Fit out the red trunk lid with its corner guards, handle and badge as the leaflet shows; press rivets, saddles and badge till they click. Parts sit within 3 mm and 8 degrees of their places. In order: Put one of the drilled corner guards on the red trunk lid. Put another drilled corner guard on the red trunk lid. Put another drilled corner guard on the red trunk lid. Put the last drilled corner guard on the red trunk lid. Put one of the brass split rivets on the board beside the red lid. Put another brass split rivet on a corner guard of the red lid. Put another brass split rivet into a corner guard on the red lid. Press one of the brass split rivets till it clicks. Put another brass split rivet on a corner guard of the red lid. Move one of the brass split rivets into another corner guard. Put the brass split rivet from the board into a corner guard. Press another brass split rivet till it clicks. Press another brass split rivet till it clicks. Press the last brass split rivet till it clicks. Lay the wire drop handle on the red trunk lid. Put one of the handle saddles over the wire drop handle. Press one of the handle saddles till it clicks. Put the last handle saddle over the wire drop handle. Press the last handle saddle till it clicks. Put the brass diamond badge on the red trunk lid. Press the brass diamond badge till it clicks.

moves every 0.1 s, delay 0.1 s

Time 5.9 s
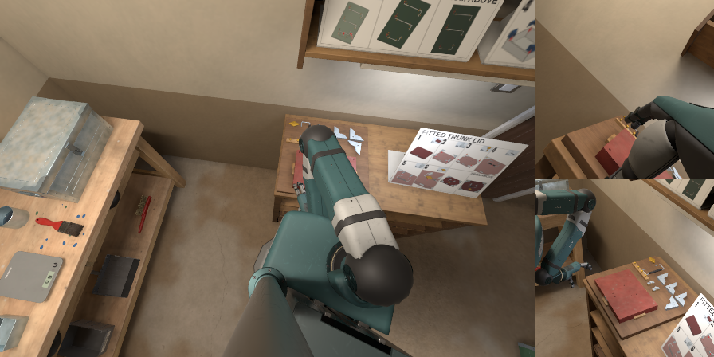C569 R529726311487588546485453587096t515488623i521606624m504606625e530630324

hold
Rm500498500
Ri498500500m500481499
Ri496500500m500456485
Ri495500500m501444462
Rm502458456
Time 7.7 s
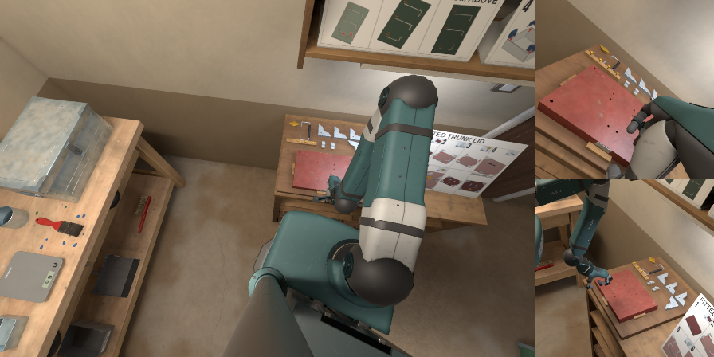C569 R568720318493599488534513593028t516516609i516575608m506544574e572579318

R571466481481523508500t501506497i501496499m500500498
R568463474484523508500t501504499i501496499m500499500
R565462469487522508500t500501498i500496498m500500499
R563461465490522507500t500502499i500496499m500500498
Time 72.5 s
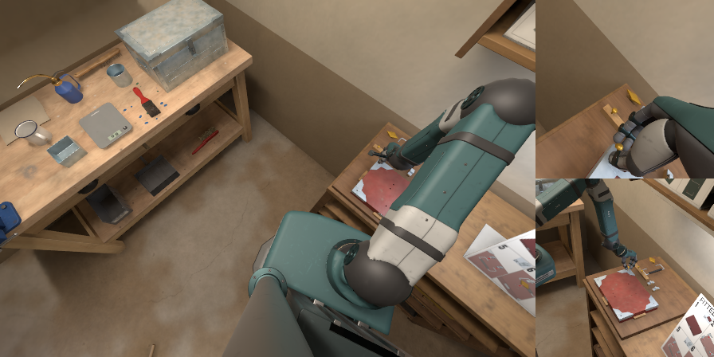C569 R619709351500600500557500582007t515536624i524559625m506557625e591572305

Rt500505500i500495500m500495500
Rt499500500i500497500m500499500
Rt500504498i500499499m500499499
hold
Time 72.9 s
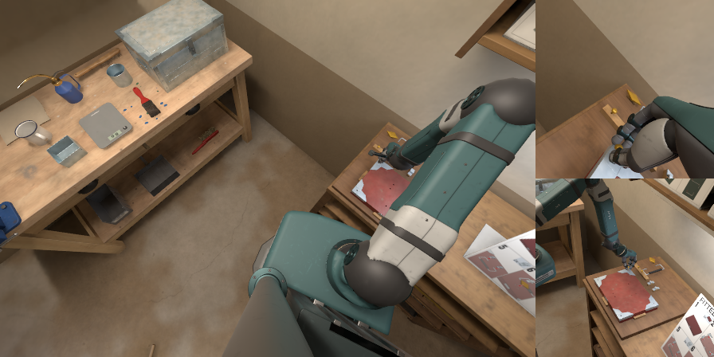C569 R619709351500600500557500582004t515536625i524556626m507555626e591572305

Rt500507498i499498499m500497499
R500499499i499497499
R500498497t500505499i499496499
R500497496
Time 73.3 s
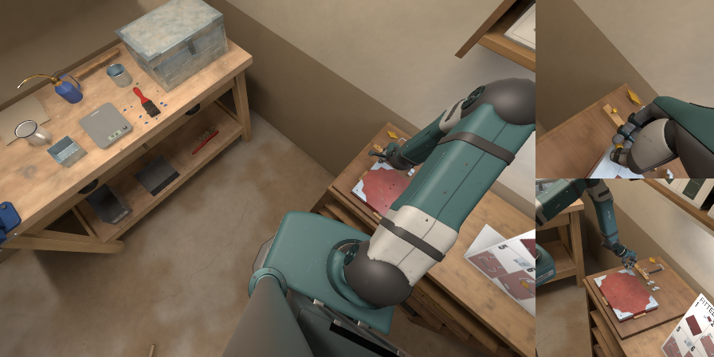C569 R619709351500600500557500582002t515538624i524557625m507554626e591572305

R500497496
R500497496
R500498496500501500500
R500499495
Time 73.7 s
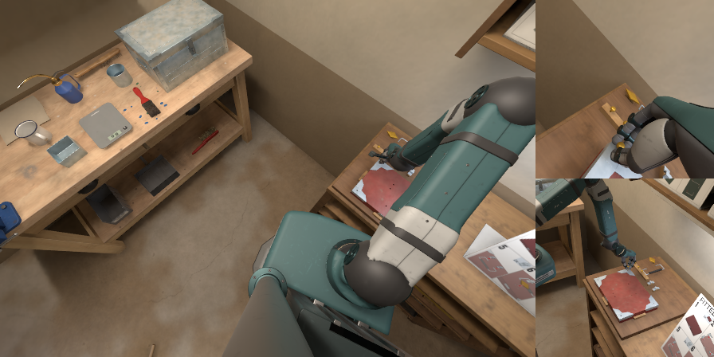C569 R619708349500600500558500582000t515539624i524556625m507553625e591570304

R500499495
R500501497
R500502499
R500502500t502503499
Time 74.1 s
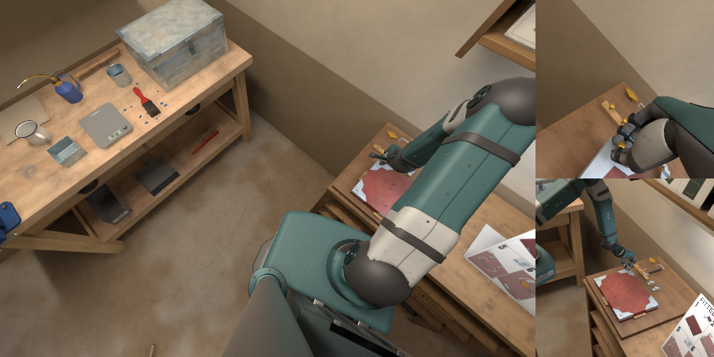C569 R619708348500600500558500581000t515539624i524556625m507553625e592570304

hold
hold
R500501500
R500502500t501502500
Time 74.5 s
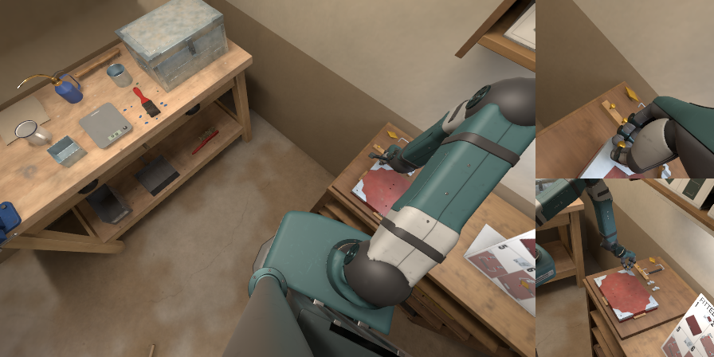C569 R619708348500600500558500581000t516539624i524556625m507552625e592570304

R500502500t500501500i500499500
Rt500499500i500502500m500501500
Rt499496500i500505500m500504500
Rt499494500i500506500m500506500
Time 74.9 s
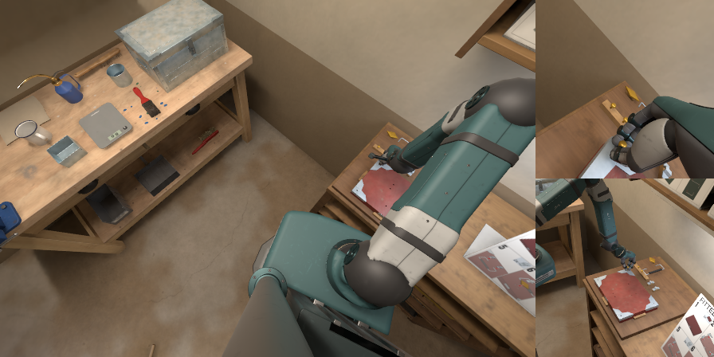C569 R619709348500600500558500581002t516538624i524557625m507554625e592571304

Rt499493500i500506500m500509500
Ri500503500
hold
R501499501
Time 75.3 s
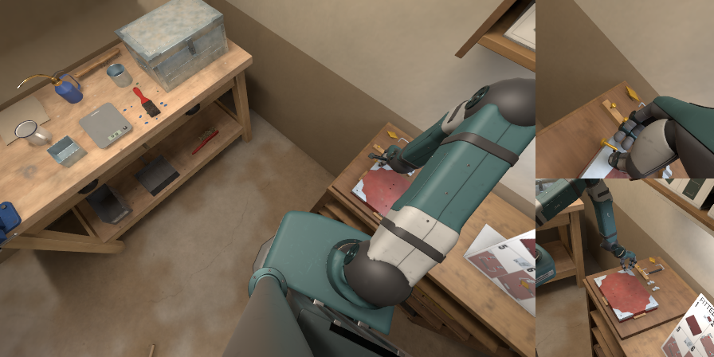C569 R619709348500600500558500581015t515532624i524562625m507562625e592571304

R503494503501500499500
R504490506502500499500
R505492507503500498500
R505498507503500498500
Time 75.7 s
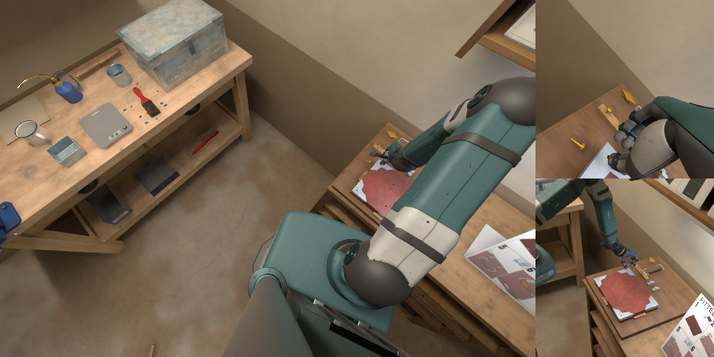C569 R620706350502600502558497581016t515532624i524562625m507563625e591569303

R503504504
R501508501
R500510500
R500509500
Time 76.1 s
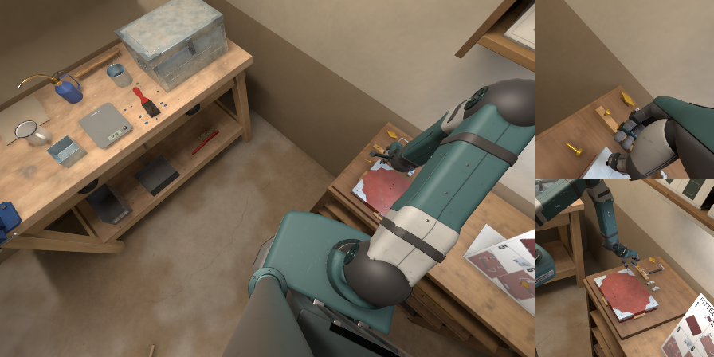C569 R621708351503600504558495581016t515532624i524562625m507563625e592571304

R500506500
hold
Rt500500501
hold
R500501500t500497501i500503500m500502500
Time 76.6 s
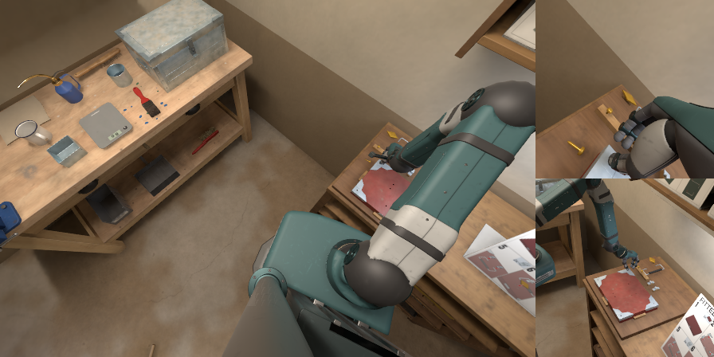C569 R621709351503600504558495581015t515532624i524562625m507563625e593573305

R500494498t500496500
R499486495499500500500t501495500
R496483489498501502500t500498500
R494485486497501503500
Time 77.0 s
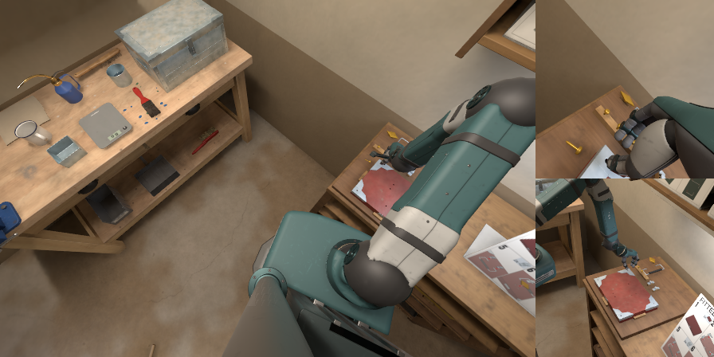C569 R620705349502600502559497581022t515528624i524565625m507564625e591568303

R496492490t500501500
hold
hold
hold
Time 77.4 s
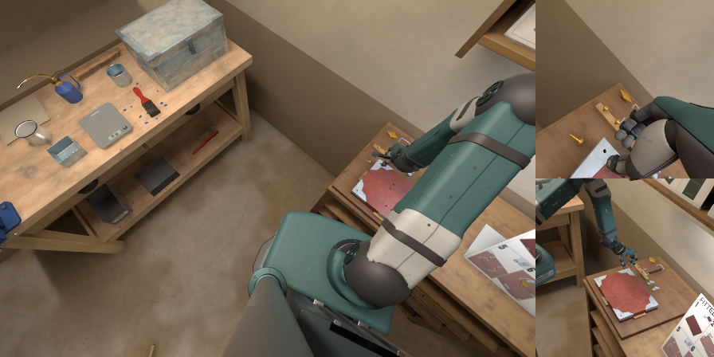C569 R619703346500600500559500581021t515529624i524565625m507565625e591565301

R520502511497495496500
R539506520494491493500
R542512521493490493500
R533514516495492494500
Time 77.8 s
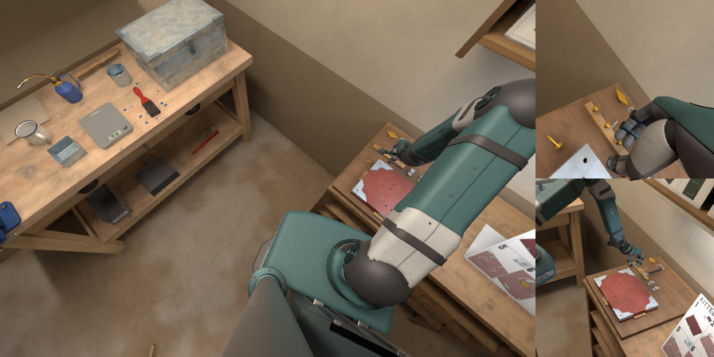C569 R631706352508599494551501586021t515529624i524565625m507565625e594571302

R518511509498495496500
R507506503499498498500
hold
R501500500
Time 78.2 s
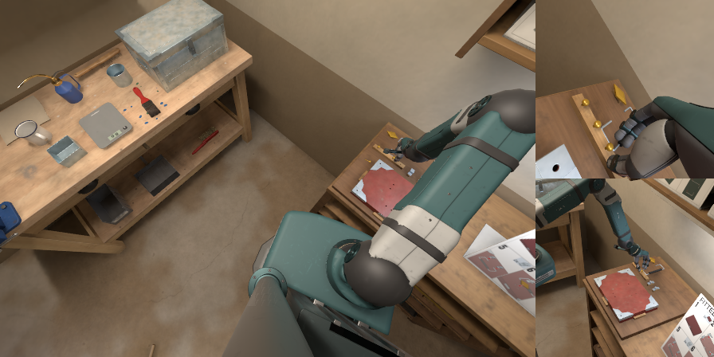C569 R637709355512599491547502588021t515529624i524565625m507565625e597576303

hold
R500500500
R500501500
R499506502
R499511504
R499512503500499500500
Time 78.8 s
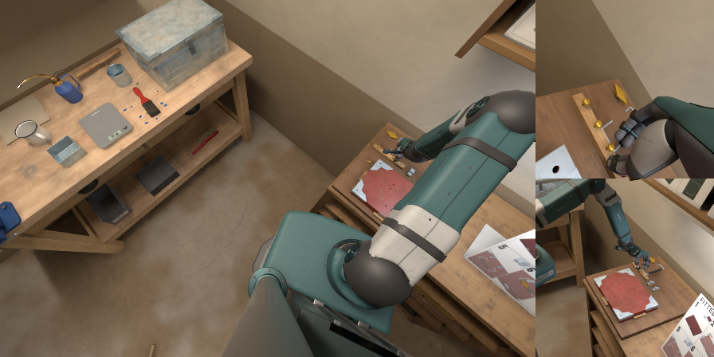C569 R637710356512599492547502588021t515529624i524565625m507565625e597577304

R499510502
R499506500
hold
hold
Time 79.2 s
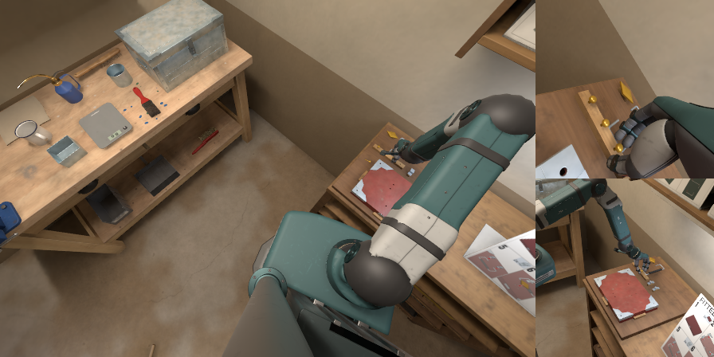C569 R636714356512599492546502589021t515529624i524565625m507565625e598580305

Rt500505500i500496500m500496500
hold
Rt500505500i500496500m500496500
Rt500505500i500501500m500496500
Rt500504500m500496500
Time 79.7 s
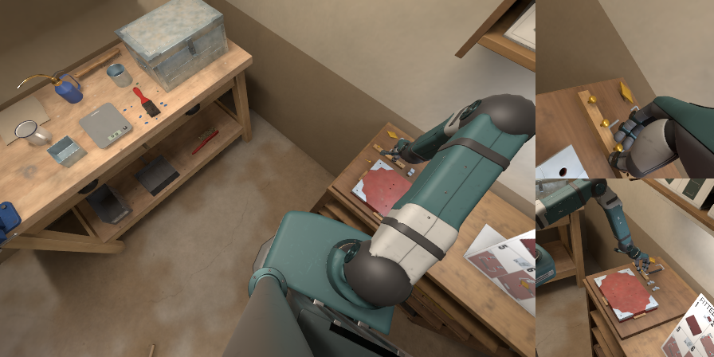C569 R636714356512599492546502589013t515534624i524563625m507560625e598580305

Rt500504500m500496500
Rt500504500m500495500
Rt500505500m500495500
Rt500502499i500499500m500500499
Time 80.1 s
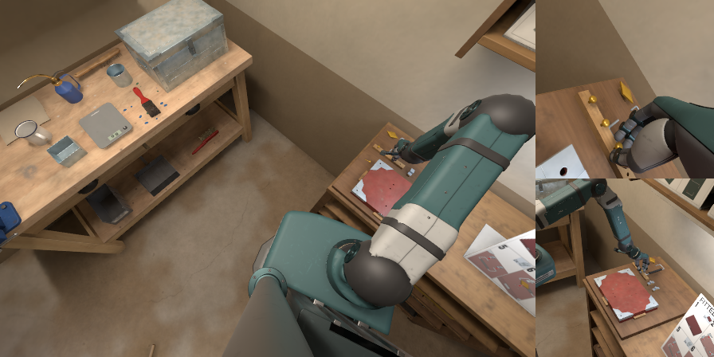C569 R636714356512599492546502589007t515537625i524564625m507556625e598580305

Rt500506497i500497499m499499498
R500499500t500507497m499498498
R500491500i499496499m500496499
R498481499
